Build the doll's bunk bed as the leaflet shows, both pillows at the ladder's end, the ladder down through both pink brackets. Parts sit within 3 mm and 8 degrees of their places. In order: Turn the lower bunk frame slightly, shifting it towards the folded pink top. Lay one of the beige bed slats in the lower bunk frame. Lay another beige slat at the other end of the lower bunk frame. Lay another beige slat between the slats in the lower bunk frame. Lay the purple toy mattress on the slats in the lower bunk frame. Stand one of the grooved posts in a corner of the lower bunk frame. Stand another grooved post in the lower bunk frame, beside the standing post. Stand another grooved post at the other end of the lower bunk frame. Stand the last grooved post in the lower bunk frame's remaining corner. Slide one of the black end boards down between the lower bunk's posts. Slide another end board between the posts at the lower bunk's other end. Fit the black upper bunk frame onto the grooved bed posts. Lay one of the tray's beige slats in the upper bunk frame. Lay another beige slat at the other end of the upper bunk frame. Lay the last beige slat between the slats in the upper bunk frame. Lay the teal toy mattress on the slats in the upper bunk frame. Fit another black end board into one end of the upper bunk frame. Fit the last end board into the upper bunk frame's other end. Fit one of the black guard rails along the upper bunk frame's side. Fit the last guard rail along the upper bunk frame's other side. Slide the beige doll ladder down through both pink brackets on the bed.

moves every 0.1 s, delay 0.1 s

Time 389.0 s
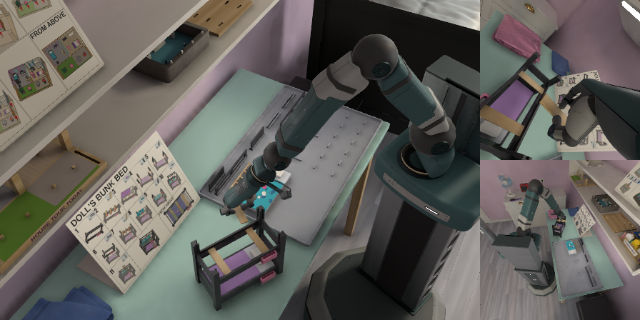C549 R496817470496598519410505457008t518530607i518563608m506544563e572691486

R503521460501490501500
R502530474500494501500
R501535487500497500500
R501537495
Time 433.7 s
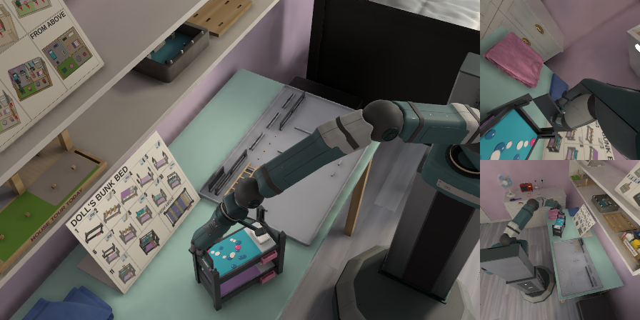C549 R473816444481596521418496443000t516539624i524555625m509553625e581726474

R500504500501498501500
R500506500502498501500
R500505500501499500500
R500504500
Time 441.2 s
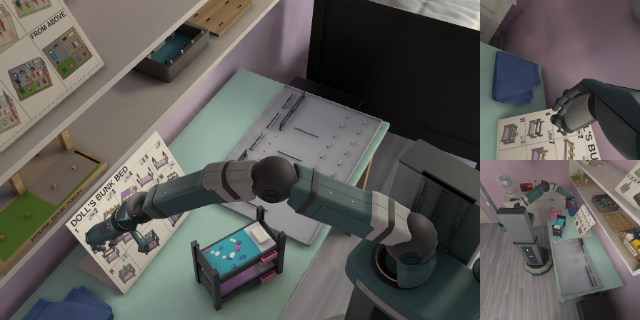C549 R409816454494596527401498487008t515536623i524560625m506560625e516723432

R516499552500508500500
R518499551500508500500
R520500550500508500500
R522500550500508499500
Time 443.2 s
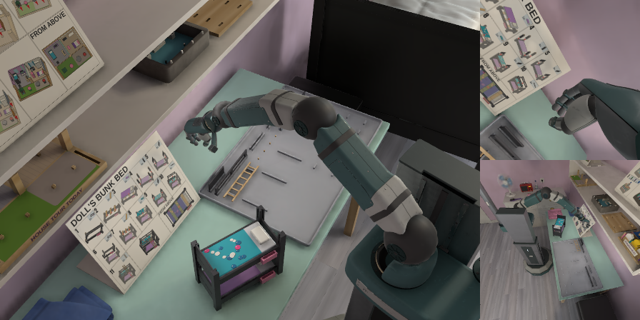C549 R470818547512597523412499548013t515533624i524561626m506561625e542719471

R515532512500503500500
R507536505
R503537502
R501537501
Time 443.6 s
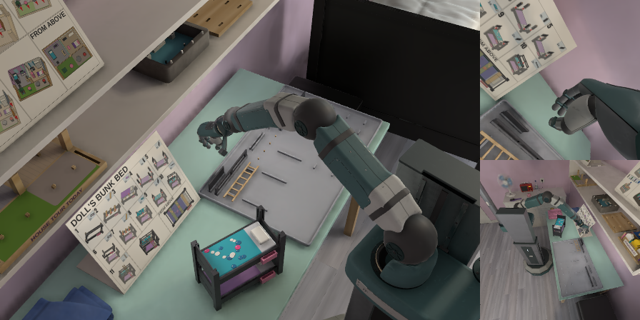C549 R476832551513597522414500551013t515533624i524561626m506561625e541728475

R500536501
R500536500
R500537499
R500537499
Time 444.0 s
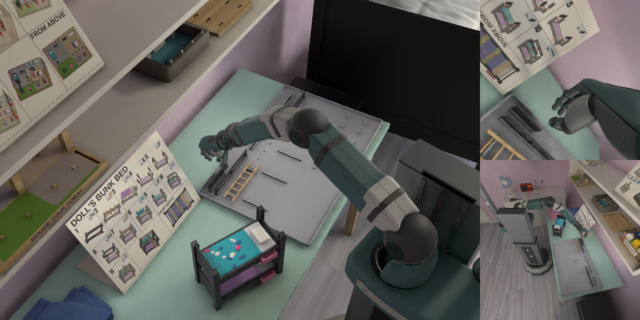C549 R476848551513597522414500551013t515533624i524561626m506561625e538740478

R500533500
R500520500
R500507500
hold
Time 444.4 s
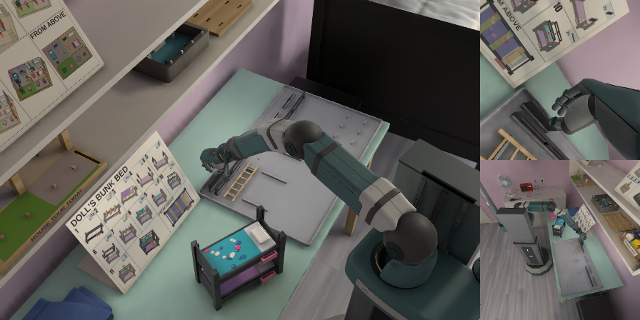C549 R476860551513597522414500551013t515533624i524561626m506561625e537747479

hold
R500508499
R500515499
R500516499
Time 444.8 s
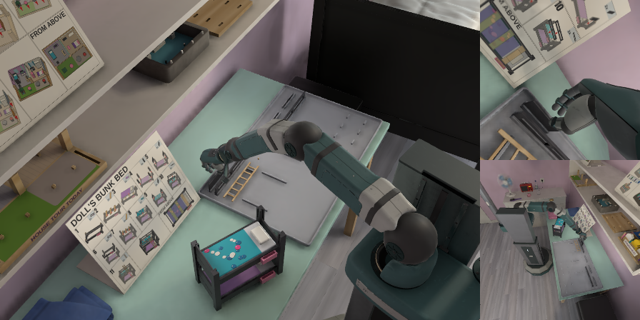C549 R476862551513597522414500551013t515533624i524561626m506561625e537750479

R499513500
R499512500
R498511501
hold
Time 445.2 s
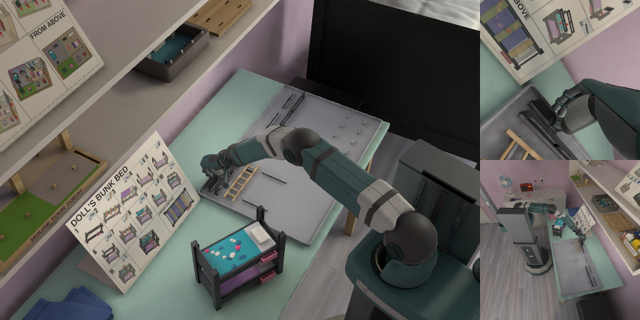C549 R476868551513597522414500551013t515533624i524561626m506561625e537756479

R499502500
hold
Rt500505500i500493500m500495500
hold
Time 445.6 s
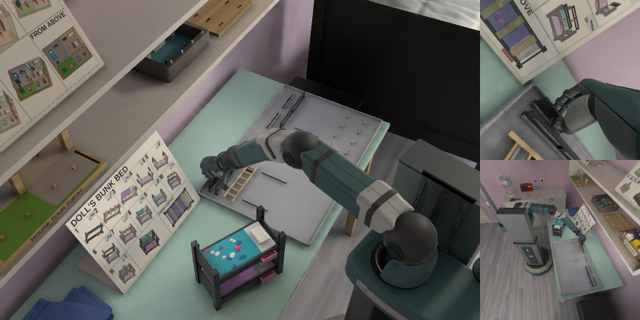C549 R475869551513597522414500551013t515533624i524561626m506561625e537756479

Rt500505500i500493499m500495500
Rt500501500i500493499m500494500
Rt500499500m500495500
Rt500505499i499498499m500499499
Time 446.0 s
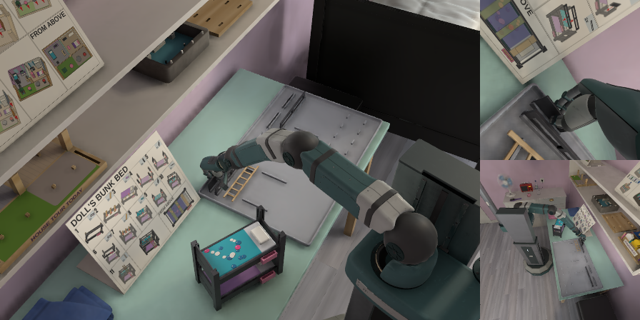C549 R475869551513597522414500551003t515536625i525553626m506554626e537756479

Rt501514495i498496498m500497497
Rt502522492i497494497m500495496
R500496500t503521491i497491496m499492495
R500490500i498490496m499491496
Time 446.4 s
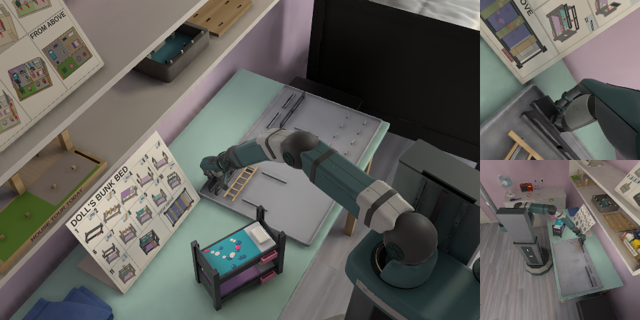C549 R475869551513597522414500551000t515538624i523553625m507554625e537756479

R500482500
R500474500t503519493
R500467500m499491495
R500460500
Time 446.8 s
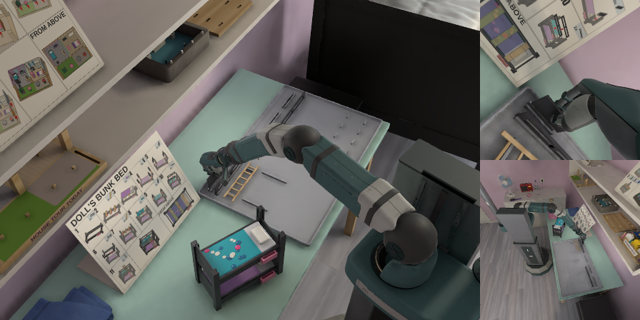C549 R475860551513597523414500551000t515539624i524553625m506554625e537746479

R501457500
R501456500
R500457500
R500457500
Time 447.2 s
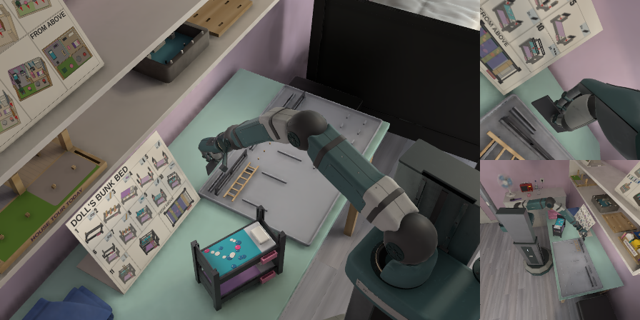C549 R475841551513597523414500551000t515539624i524553625m506554625e539731476

R500456500
R500456500
R500457500
R500456500
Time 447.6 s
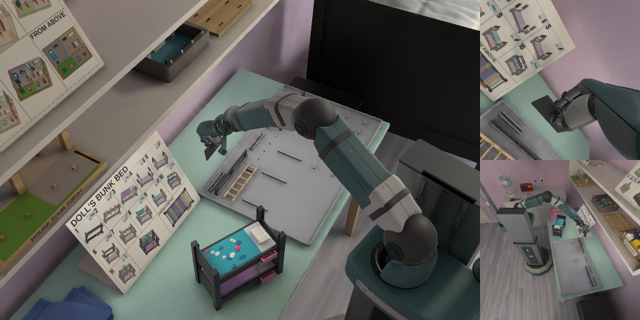C549 R475822551513597523414500551000t515539624i524553625m506554625e543719472

R501466500
R501484500
R500497501
hold
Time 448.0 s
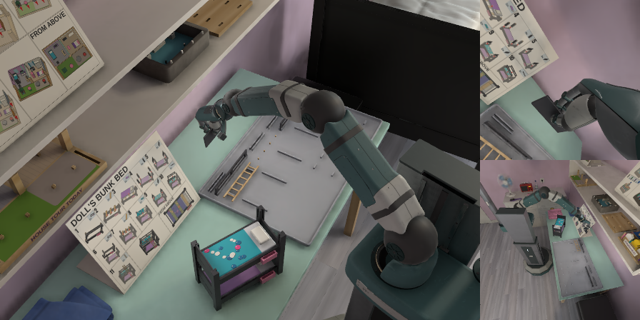C549 R475811551513597522414500551000t515539624i524553625m506554625e545715470

hold
B498500500
B493500501
Ri497489495m500492496 B486500502
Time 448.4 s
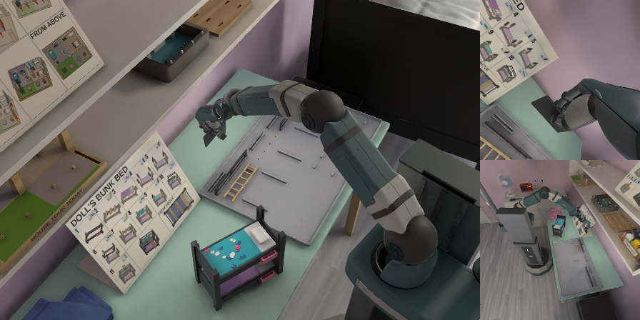C549 R475811552513597522414500551000t515539624i524553625m506554625e545715471

B479500503
B471500503
B464500504
B458500505
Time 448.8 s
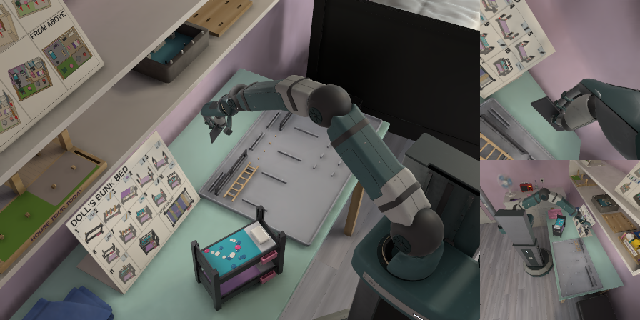C549 R481811558513597523414500550000t515538624i525552625m507554625e553715479

B452500506
B446500506
B441500506
B437500507
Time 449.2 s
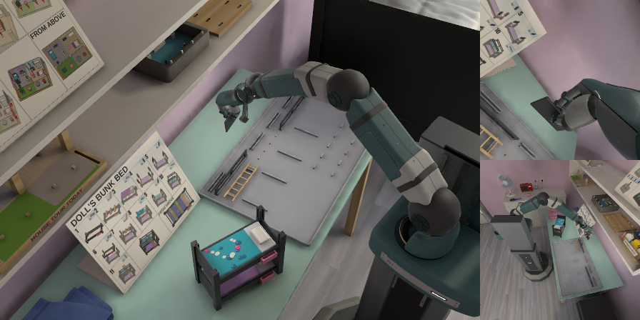C549 R494811572513597523413500549000t515538624i525552625m507554625e568715495

B434499508
B432499508
B430500506
B428500506
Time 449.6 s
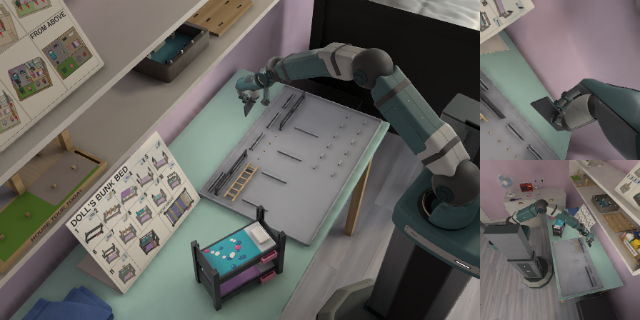C549 R510811591512597523412500547000t515538624i525552625m507554625e586715516

B428499508
B428499508
B430500506
Rt504520492i496491496 B432500506
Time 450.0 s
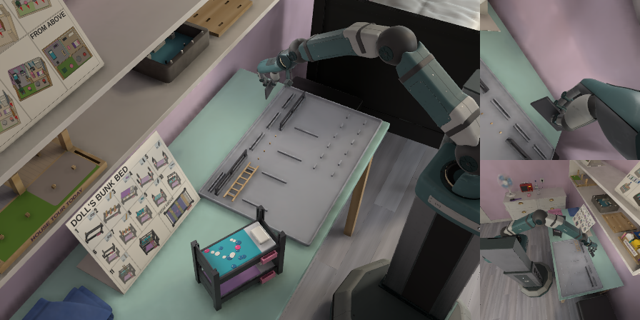C549 R528811612512597523411500545000t515538624i525552625m507554625e605715539

B435499508
B439499508
B443500505
B448500503
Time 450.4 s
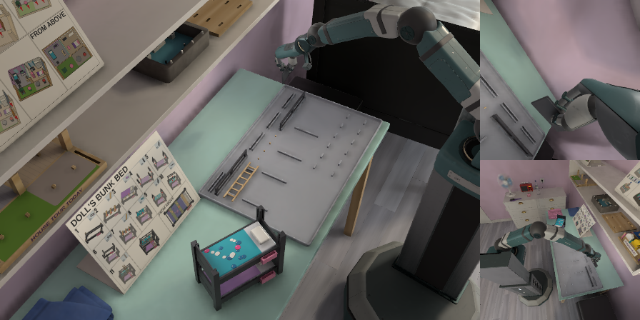C549 R543811631511597523410500543000t515538624i523553625m507554625e621715559

B453500505
B459500505
B466500504
B473500503
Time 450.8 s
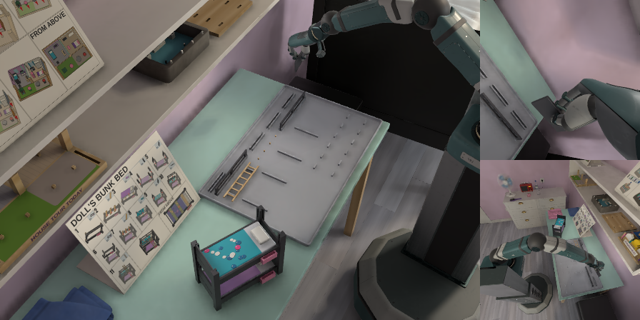C549 R553811645511597523409500542000t515538624i523553625m507554625e631715572

B481500502
B488500501
hold
hold
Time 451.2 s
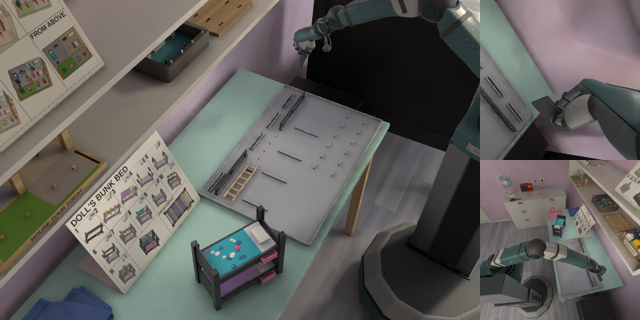C549 R557811650511597524409500541000t515538624i523553625m507554625e635715577

hold
R486500483500497500500
R473500466500493501500
R467500457501492501500
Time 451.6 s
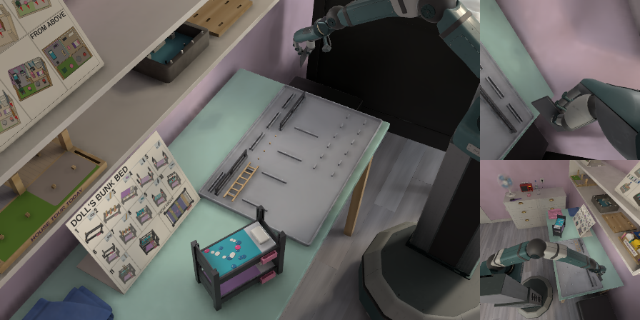C549 R553811645510597524408500538000t515538624i523553625m507554625e632715574

R468499456500492501500
R470499456500492501500
R471500454500492501500
R472500453500492501500
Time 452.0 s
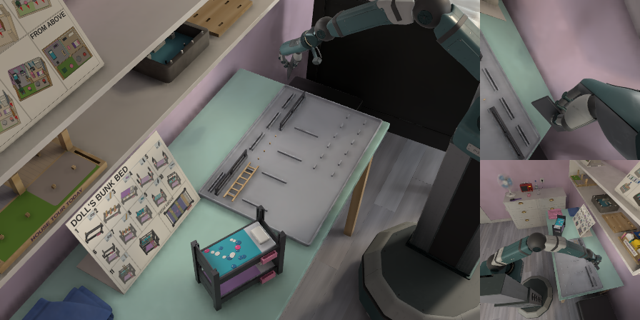C549 R539811627505597525404498527000t515538624i523553625m507554625e627714566

R474500452500492501500
R475500451500492501500
R476500450500492501500
R478500449500492501500
